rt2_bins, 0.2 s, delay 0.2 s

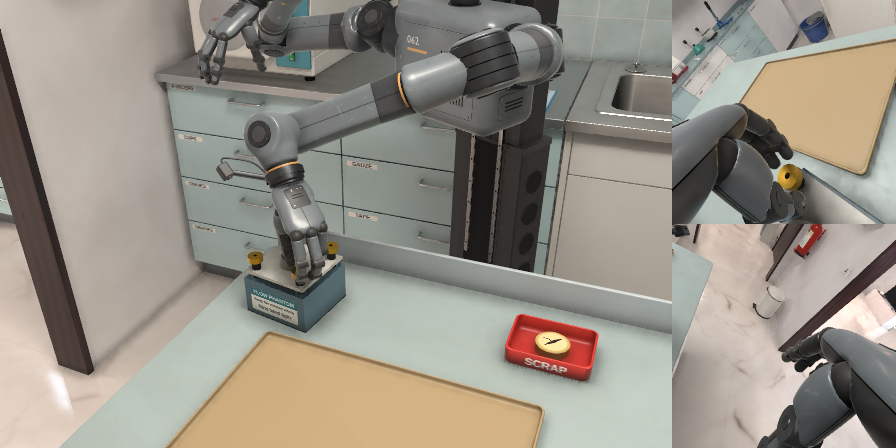R 478 -225 1187, 1 0 -100, 100 0 1, 96, tips 17 -13 122, 29 106 123, 6 107 125, -18 107 121. L 635 189 979, 0 0 -100, -15 -99 0, 35, tips 17 -21 123, 26 -73 124, 6 -73 124, -13 -40 66. Base. Camera 1141 962 1570, -53 -70 -49, -78 62 -3

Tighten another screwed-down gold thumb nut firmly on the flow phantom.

0 128 128 128 128 128 128 0 128 128 128 128 128 128 128 128 128 128 128 128 128 128 128 128 128 122 212 128 127 128 128 128 128 128 130 128 128 128 128 128 128 128
